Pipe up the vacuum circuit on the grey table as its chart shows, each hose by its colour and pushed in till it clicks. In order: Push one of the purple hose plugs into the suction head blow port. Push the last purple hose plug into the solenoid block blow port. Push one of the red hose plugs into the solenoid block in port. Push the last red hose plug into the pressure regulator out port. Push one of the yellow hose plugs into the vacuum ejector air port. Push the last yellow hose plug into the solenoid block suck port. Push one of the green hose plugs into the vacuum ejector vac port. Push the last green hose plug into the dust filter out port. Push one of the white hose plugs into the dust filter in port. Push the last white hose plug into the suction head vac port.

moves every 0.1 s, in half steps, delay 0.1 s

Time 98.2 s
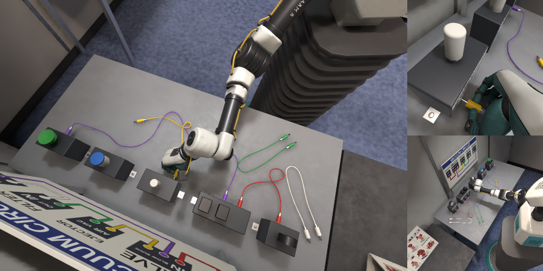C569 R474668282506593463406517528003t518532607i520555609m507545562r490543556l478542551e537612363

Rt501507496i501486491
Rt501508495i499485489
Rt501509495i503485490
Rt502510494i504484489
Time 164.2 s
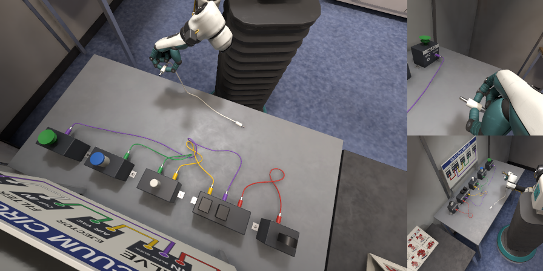C569 R461628365473589462406485531003t517534606i518557608m506545563r490543556l478542551e499633442

B484460500
B485462500
B486463500
B486465500
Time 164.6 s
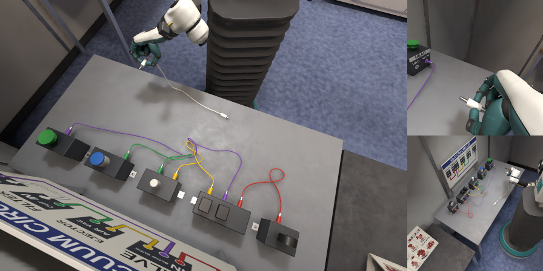C569 R444628372473589462406485531003t517534606i518557608m506545563r490543556l478542551e482634448

B487467500
B488469500
B489471499
B489474499
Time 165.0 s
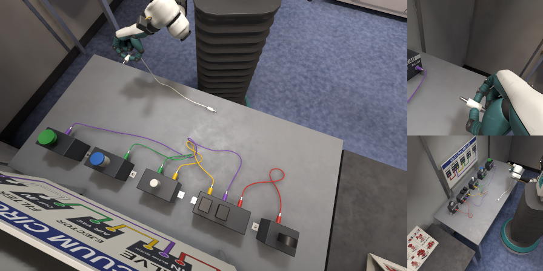C569 R430628377473589462406485531003t517534606i518557608m506545563r490543556l478542551e468634453

B490476500
B492478500
B493480500
B493483500
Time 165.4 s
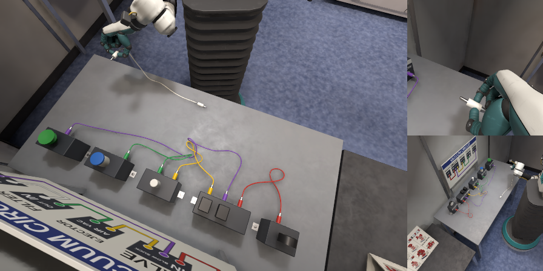C569 R419628381473589462406485531003t517534606i518557608m506545563r490543556l478542551e457634457

B494486500
B496489500
B497492500
B498494500
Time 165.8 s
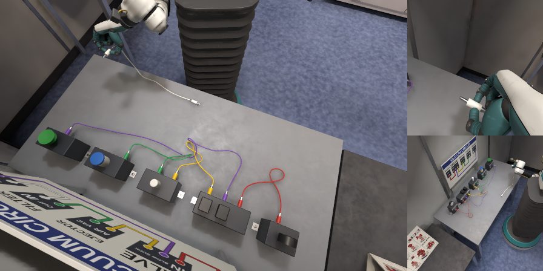C569 R412628383473589462406485531003t517534606i518557608m506545563r490543556l478542551e451634459

B499496500
hold
hold
hold
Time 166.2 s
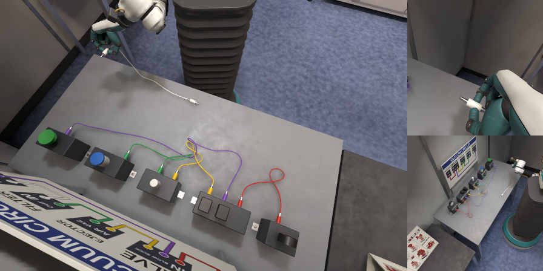C569 R411628383473589462406485531003t517534606i518557608m506545563r490543556l478542551e449634460

R505510478498500497500
R503524453497500492500
R505540423496500486500
R507550403494500483500
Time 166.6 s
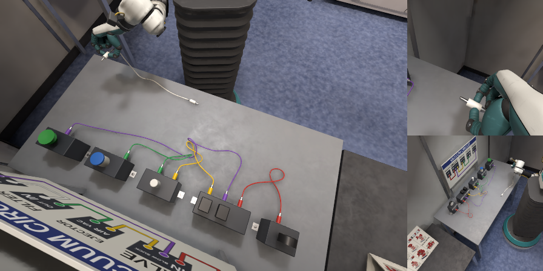C569 R411631379475589461406487531003t517534606i518557608m506545563r490543556l478542551e449634457

R508558390491500479500t501503498
R508560388491500479500t501505497i501493496
R508560388491500479500t501506496i502492495
R508560388490500478500t501507496i502490495
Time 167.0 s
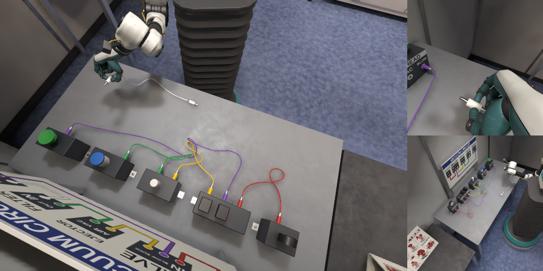C569 R413642360486590458405500531002t517534606i518557608m506545563r490543556l478542551e450634443

R508560388489500479500t501508496i502489494
R507560389490500480500t501509495i502488493
R507562389491500479500t502510495
R507560389490500478500
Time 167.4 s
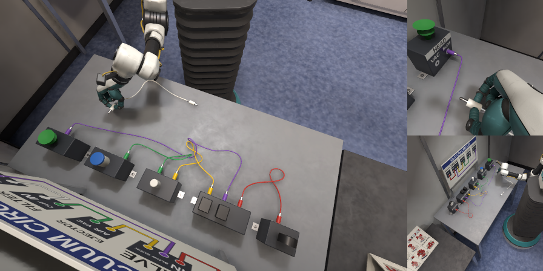C569 R415654338498588453406515531002t517534606i518557608m506545563r490543556l478542551e451632428

R509554399491502479500
R508546412492502484500
R506534432492500488500
R506524453495500492500
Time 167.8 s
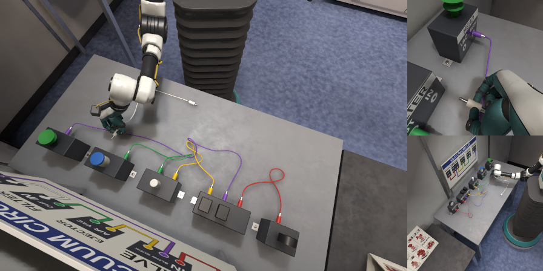C569 R416665317510585449410529531002t518534606i519557608m506545563r490543556l478542551e452626413

R504510476497500495500
hold
Rt501506497i501491495
Rt501502499i501495497
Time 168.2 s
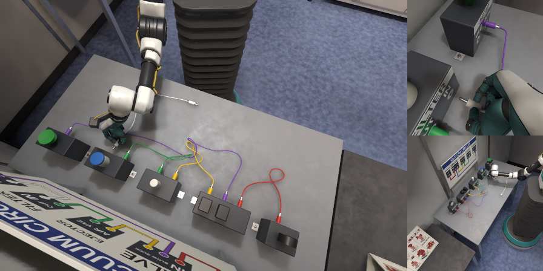C569 R417669311513584447411534531002t518534606i519557608m506545563r490543556l478542551e453624407

hold
Ri501494497
Rt500503498
R500496504
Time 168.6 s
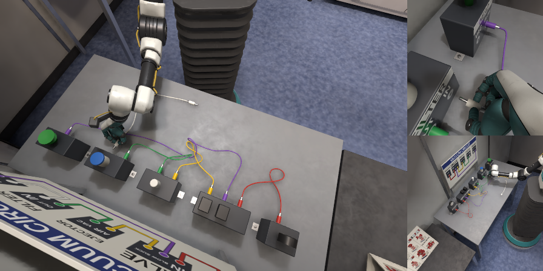C569 R417669311513584447411534531002t518534606i519557608m506545563r490543556l478542551e453624407

hold
hold
hold
R500494496506496498500
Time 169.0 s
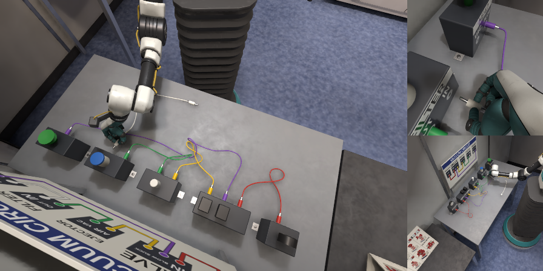C569 R417669311513584447411534530002t518534606i518557608m506545563r490543556l478542551e452624408

R496492491511494495500
R494490487517492494500
R495492489517492494500
R496492491
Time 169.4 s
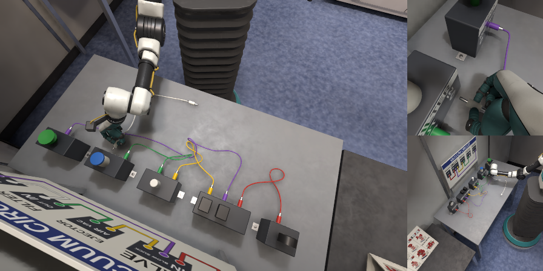C569 R416668310517586453411534530002t518534606i518557608m506545563r490543556l478542551e451621403

R497496492
R498496494
R500496496500500500500
R500494496
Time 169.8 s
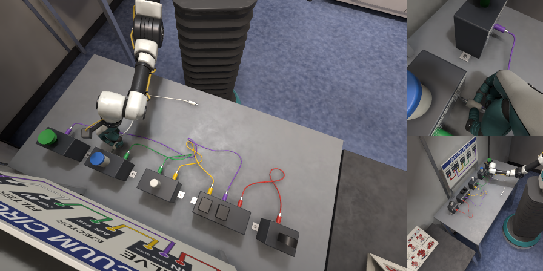C569 R415668308520588457411534529002t518534606i518557608m506545563r490543556l478542551e451618399

R498496494
R498496494
R498496494
hold
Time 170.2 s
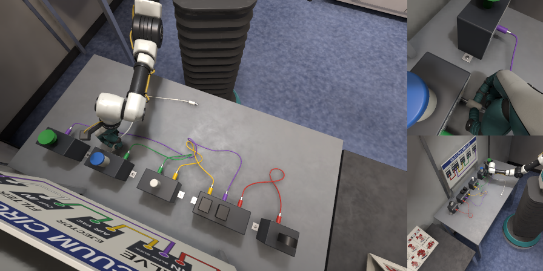C569 R415668306520588457411534529002t517534606i518557608m506545563r490543556l478542551e451617398

hold
Rt501504498i501493496
Rt502506497i502491495
Rt502507496i502490494
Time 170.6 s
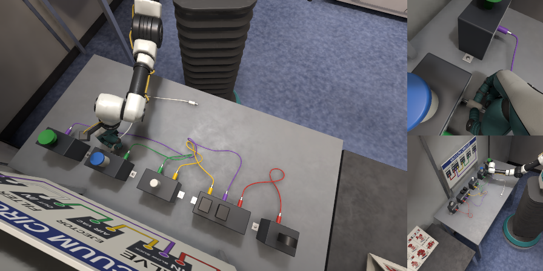C569 R415668306520588457411534529002t517534606i518557608m506545563r490543556l478542551e451616397

R501496497t502513492i503485490m500500501r500500501
R501496494500502500500t504521487i505479484
R501494490502504499500t504522486i506478483
R501492487502506499500t504523486i505476482r500501499
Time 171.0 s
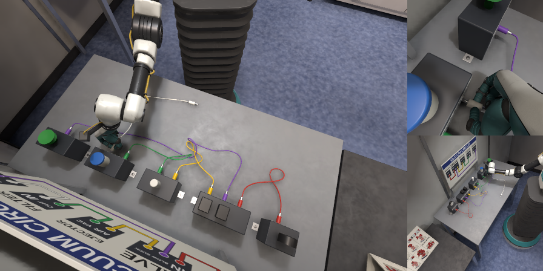C569 R414668306520588458411534530001t517535605i519557607m506545563r490542557l478542551e451616397

R500490486m500500499
R501490483
R500490481
R500488478
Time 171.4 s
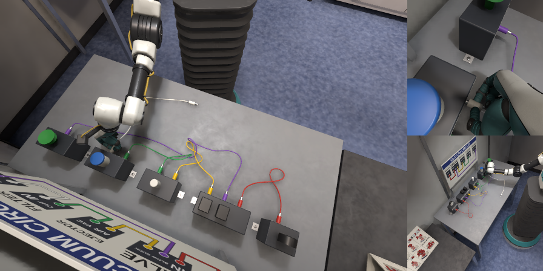C569 R414668304519589459412534533001t516535605i519557608m506545563r490543556l478542551e451613393

R500488474
R499488472
R499488469t506523485i506476482
hold
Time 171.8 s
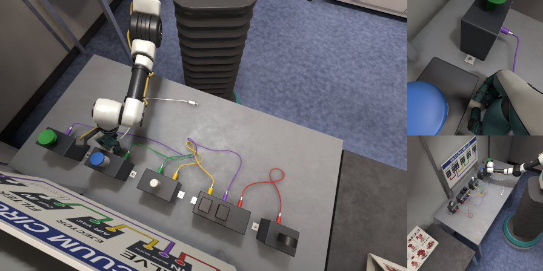C569 R414668303519589459412534534001t516536605i518557608m506545563r490543556l478542551e451611391

R501490483
R498494494
R499496503
R503496508
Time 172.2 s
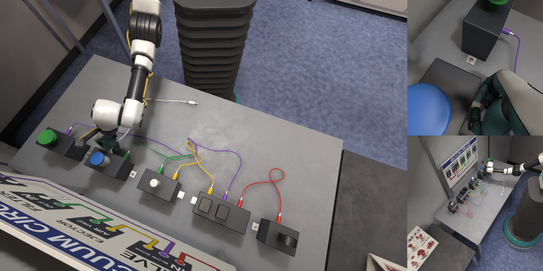C569 R414668303519589458412534533001t515536605i518557608m506545563r490543556l478542551e451611391

R504496509
hold
Rt503520487i505479485l500501499
Rt502516491i504483489m500500499r500501499
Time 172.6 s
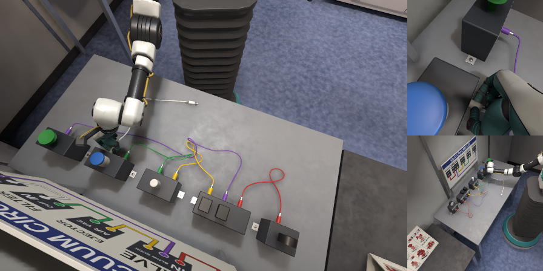C569 R414668303519589458412534533001t517535605i518557608m506545563r490543556l478542551e451613393

Rt502517490i504482488r500500499
R503496505t502514492i503485491
R502496503t500505497i501494497m500500501
R502496499t500499500i500501500m500500501r500500501
Rt500497501i499503500
Rt500495500i499504499
